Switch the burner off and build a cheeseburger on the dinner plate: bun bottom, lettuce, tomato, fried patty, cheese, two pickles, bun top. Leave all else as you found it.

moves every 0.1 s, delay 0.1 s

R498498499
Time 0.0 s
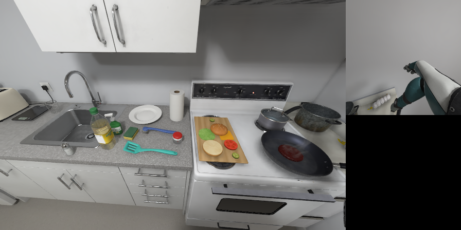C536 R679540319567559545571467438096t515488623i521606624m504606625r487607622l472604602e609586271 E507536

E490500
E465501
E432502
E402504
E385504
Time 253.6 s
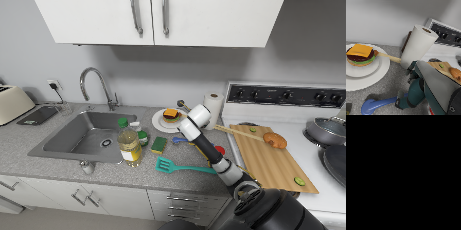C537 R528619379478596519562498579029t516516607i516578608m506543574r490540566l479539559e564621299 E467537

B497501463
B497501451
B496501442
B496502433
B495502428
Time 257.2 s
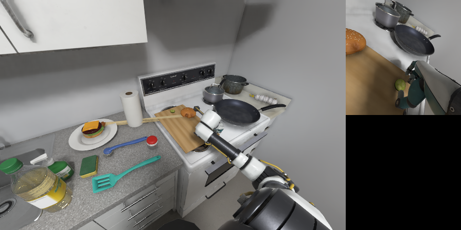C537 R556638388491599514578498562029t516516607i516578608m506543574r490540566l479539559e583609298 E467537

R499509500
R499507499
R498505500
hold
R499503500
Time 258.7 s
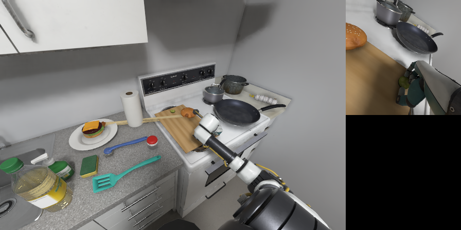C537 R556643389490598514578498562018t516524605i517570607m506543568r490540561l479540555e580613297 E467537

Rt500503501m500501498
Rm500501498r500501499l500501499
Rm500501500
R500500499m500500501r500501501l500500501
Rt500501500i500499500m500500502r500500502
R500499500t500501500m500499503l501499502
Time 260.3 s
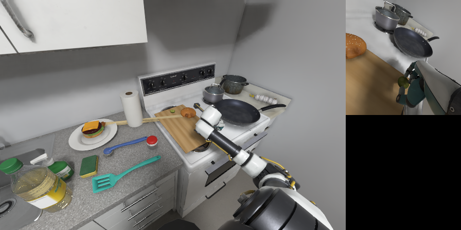C537 R556632388491598515578498562016t517525606i517570607m506544570r490541563l479540556e584607300 E467537

hold
hold
hold
R498489503l500500501
R496480507501498500500
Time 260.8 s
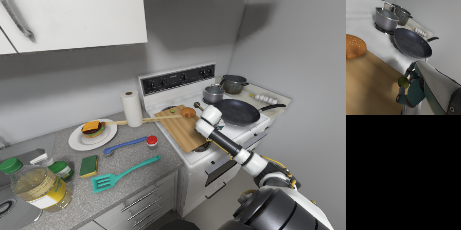C537 R556631388491599514578498562016t517525606i517570607m506544570r490541563l479540556e585606300 E467537

R491474517501495500500
R487473525501492500500
R485468530501490500500
R487462530501488499500
R493458525500487499500
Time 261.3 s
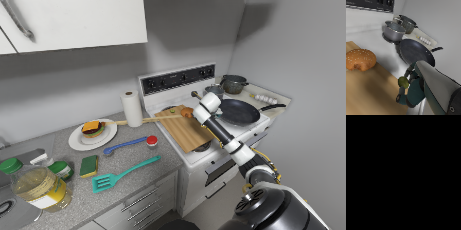C537 R551618399489598514570498571016t517525606i517570607m506544570r490541563l478540557e575607308 E467537

R499457519500487500500
R501462514500488501500
R501466512501489502500
R499472509501491501500
R498478506501494500500
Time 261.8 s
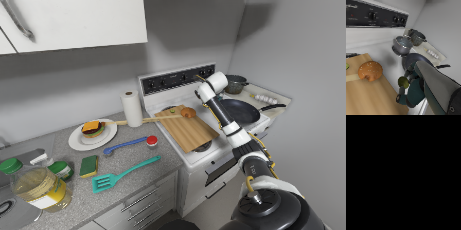C537 R550599409485598511553499585016t517525606i517570607m506544570r490541563l478540557e570598319 E467537

R498487503501497500500
hold
hold
hold
hold
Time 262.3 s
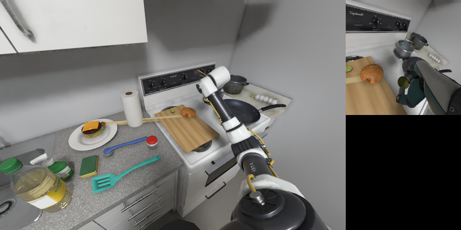C537 R550595410485598511550498587016t517525606i517570607m506544570r490541563l478540557e569595321 E467537

hold
hold
R500498498
hold
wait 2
B501501504
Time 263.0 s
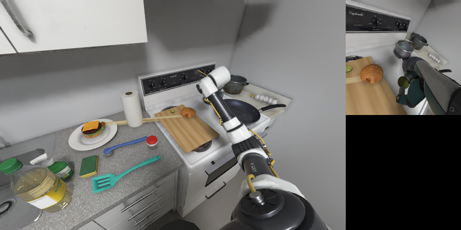C537 R550595410485598511550498587016t517525606i517570607m506544570r490541563l478540557e569595321 E467537

B503505516
B506509533
B509514548
R495498500 B512517559
B513519566
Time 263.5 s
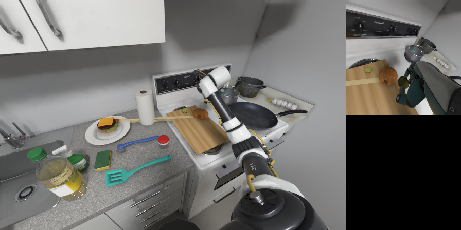C537 R549595410484598511550498587016t517525606i517570607m506544570r490541563l478540557e571595319 E467537

B512519565
B511517560
B509514551
B506510536
Rm500500501 B504506519
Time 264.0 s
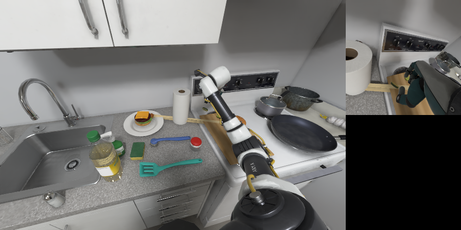C538 R551595409485598511550498587016t517525606i517569607m506544570r490541563l478540557e573595320 E467537

Rt501503501i501496501m500500504r500500503l501499502 B500500499
Rt500501500i500499500m500500503r500500502
Rm500500501r500500501l501500500
Rt500501500i499500500m500500498r500500499l500500499
R494498499i500499500
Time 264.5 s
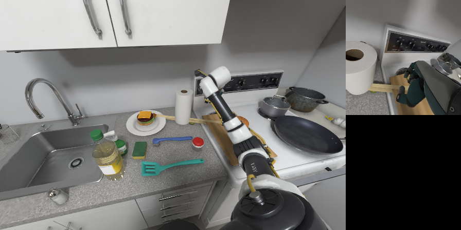C537 R550595410484598511550498587014t517527606i517568607m506544573r490540565l479539558e569595321 E467537

Ri500499500r500500499l500500499
hold
hold
hold
hold
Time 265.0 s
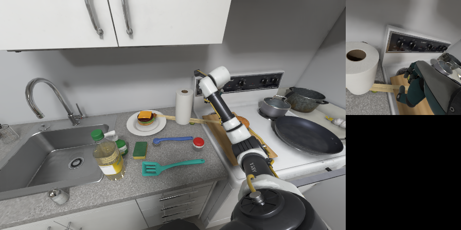C537 R550595410485598511550498587012t517528606i517567607m506543572r490540564l479539557e569595321 E467537

hold
hold
hold
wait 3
R499502499e502502500
R499509499t500499500m500500503r500500502l500500502e503510500
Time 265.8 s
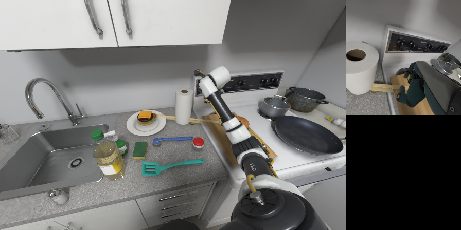C537 R550595410485598511550498587012t517528606i517567607m506543572r490540564l479539557e569595321 E467537

R499518499t501500500i500499500m500500501r500500501l500500501e504518500
R500520499e505521501
R500515499m500500498r500500499l500500499e505517501
R500506498m500500501r500500501l500500501e504508501
Rt499501500m500500501l500500501
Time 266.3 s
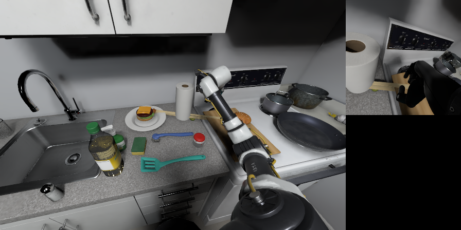C538 R551595408485598511550498587011t518528606i517566607m506543572r490540565l479539558e571595320 E467537

Rt499500500m500500502
hold
hold
hold
R496507502500498500500t499491502i499508501
